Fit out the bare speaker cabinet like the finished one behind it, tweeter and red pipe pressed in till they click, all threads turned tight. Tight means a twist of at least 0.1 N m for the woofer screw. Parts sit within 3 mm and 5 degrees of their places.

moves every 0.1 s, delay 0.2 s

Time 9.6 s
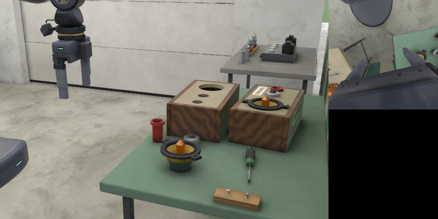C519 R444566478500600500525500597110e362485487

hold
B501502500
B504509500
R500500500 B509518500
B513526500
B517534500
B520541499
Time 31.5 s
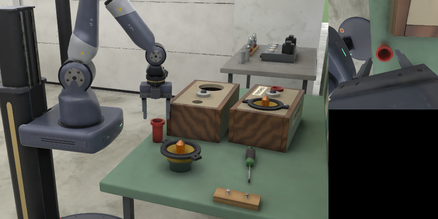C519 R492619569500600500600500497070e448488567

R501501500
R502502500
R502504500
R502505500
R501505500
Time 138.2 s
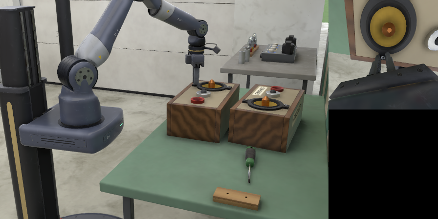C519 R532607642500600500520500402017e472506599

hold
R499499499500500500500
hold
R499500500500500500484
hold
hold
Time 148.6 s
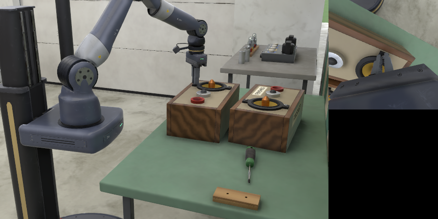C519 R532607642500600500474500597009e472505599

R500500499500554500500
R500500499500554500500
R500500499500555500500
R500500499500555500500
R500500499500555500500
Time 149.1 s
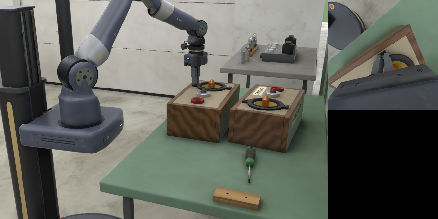C519 R532607642500600500570500571009e472506599

R500500499500555500500
R500500499500555500500
R500500499500555500500
R500500499500551500500
R500500499500532500500
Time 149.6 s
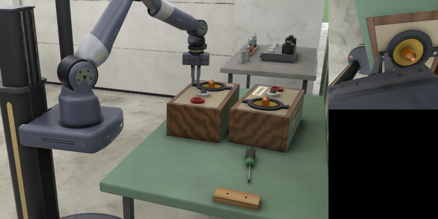C519 R532607642500600500597500474009e472506599

R500500499500511500500
hold
hold
R500500499500477500510
R500500499500454500507
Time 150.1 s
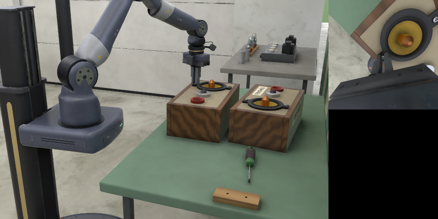C519 R532607642500600500573500431009e472506599

R500500499500445500500
R499499499500445500500
R499499499500446500500
R499499499500447500500
R499499500501447500500
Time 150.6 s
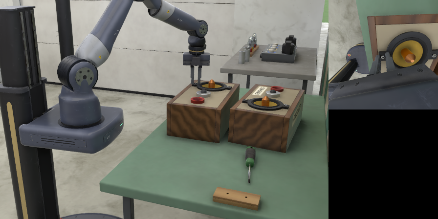C519 R533607642500600500600500500016e472506599

R499499500501446500500
R499499499500446500500
R500499499500446499500
R500499499500446499500
R499499499500446500500
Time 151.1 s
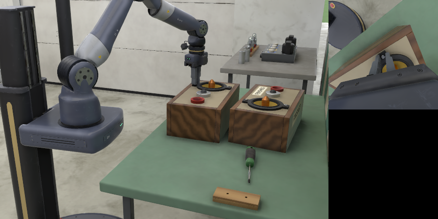C519 R532607642500600500553500585016e472506599

R499500499500446500500
R499500499500446500500
R499499499500446500500
R499499500500446500500
R499499500500447500500
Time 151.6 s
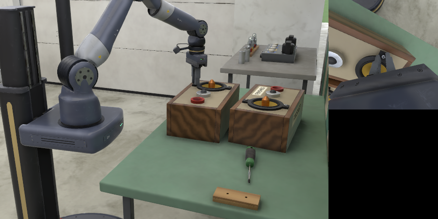C519 R532607642500600500455500589016e472506599

R499499499500447500500
R500499499500446499500
R500499499500446499500
R499499499500447500500
R499499499500450500500
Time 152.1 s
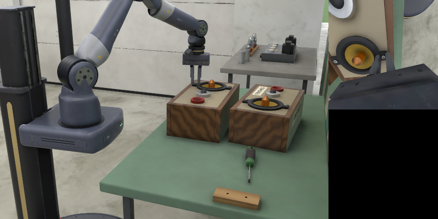C519 R533607642500600500400500508016e472506599

R499500500500469500500
hold
hold
R500499499
hold
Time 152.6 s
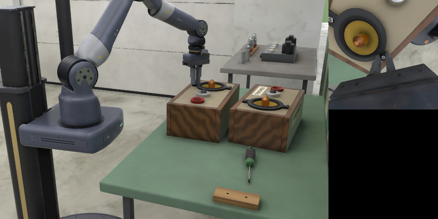C519 R532607642500600500418500443016e472506599

hold
R499499499500500500484
hold
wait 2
R500499500500511500500
R500499500500532500500
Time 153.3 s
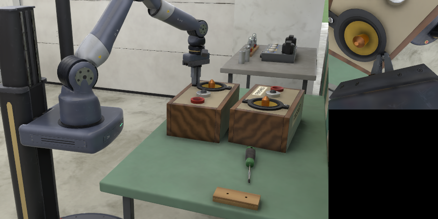C519 R532607642500600500418500443010e472506599

R500499500500547500500
R500499500501551499500
R500499500501551499500
R500499500500551500500
R500499500500552500500
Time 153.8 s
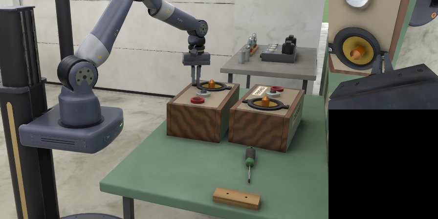C519 R532607642500600500400500500009e472506599

R500499500500552500500
R500499500501552500500
R500499499501551499500
R501499499500552499500
R501499499500551500500
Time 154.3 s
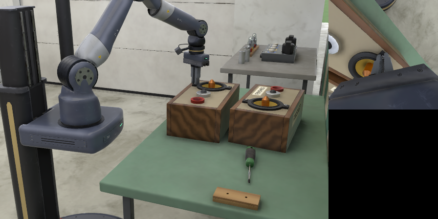C519 R532607642500600500443500582009e472506599

R501499499500551500500
R501499499500551500500
R501499499500552500500
R501499499500551499500
R501499499500552499500
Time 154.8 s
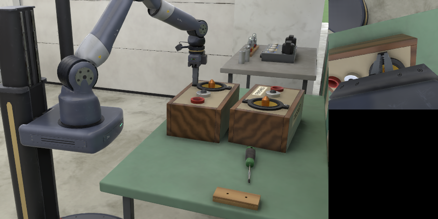C519 R532607642500600500536500593009e472506599

R501499499500552500500
R500499498500552500500
R500499498500551500500
R500500499500545500500
R500500499500534500500
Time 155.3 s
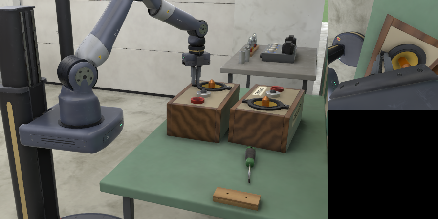C519 R532607642500600501597500523010e472506599

R500500499499523499500
R500500499500515499500
R500500499500508500500
R500500499500503500500
hold
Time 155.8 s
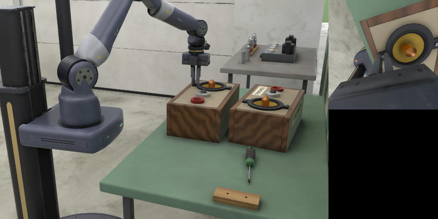C519 R532607642500600500594500466009e472506599

hold
R500499499500500500531
hold
hold
hold
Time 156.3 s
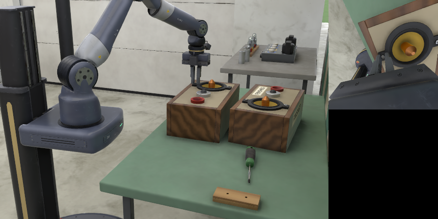C519 R532607642500600500593500463017e472506599

hold
hold
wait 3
R500498500
R499493500
R497484500
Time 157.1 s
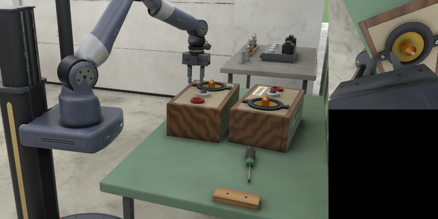C519 R532607642500600500593500463040e472506599

R493473501
R488463503
R485458505
R484458505
R486465504
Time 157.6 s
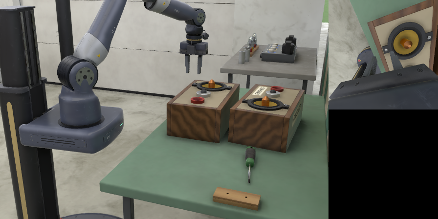C519 R529593643500600500593500463040e467502597

R488476504
R492486502
hold
hold
hold
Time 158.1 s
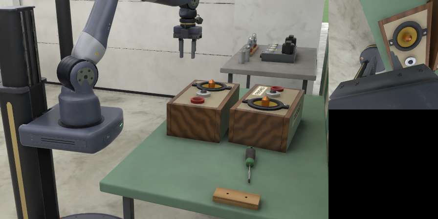C519 R523579645500600500593500463040e459497594

R499499499
hold
hold
hold
hold
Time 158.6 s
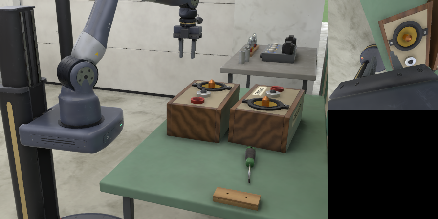C519 R523579645500600500593500463040e459497594

hold
hold
hold
hold
hold
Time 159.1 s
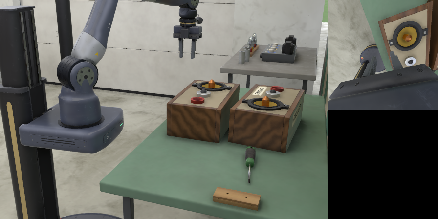C519 R523579645500600500593500463040e459497594

done
